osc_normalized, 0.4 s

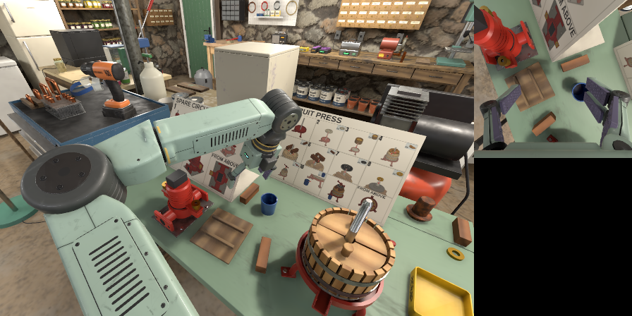R 676 181 162, 12 30 -95, 82 -57 -8, 108. Base. Camera 237 33 564, 75 31 -58, 38 -92 0

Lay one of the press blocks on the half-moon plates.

[0.351, 0.034, -0.295, 0.068, -0.126, 0.388, -0.79, 0.000, 0.000, 0.000]
